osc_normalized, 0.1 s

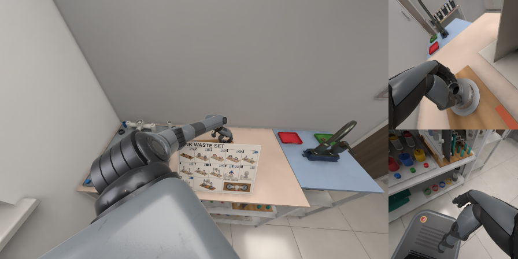R 190 -66 637, -37 37 -85, 90 -9 -43, 96, tips 17 -13 122, 29 106 123, 6 107 125, -18 107 121. L 614 408 892, 0 -1 -100, -82 58 -1, 30, tips 18 -23 123, 26 -70 125, 6 -70 124, -14 -43 56. Base. Head 54 46. Camera 98 66 1619, 41 56 -72, 81 -59 0

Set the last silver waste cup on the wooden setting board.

[0.000, 0.000, 0.000, 0.000, 0.000, 0.000, -1.00, 0.000, 0.000, 0.000, 0.000, 0.000, 0.000, 0.000, 0.000, 0.000, 0.000, 0.000, 0.000, -0.004, -0.004, -0.014, 0.000, 0.000, 0.000, 0.68, 0.000, 0.000, 0.000, 0.000, 0.000, 0.000, 0.000, 0.000, 0.000, 0.000, 0.000, 0.000, 0.000, 0.000, 0.000, 0.000, 0.000]
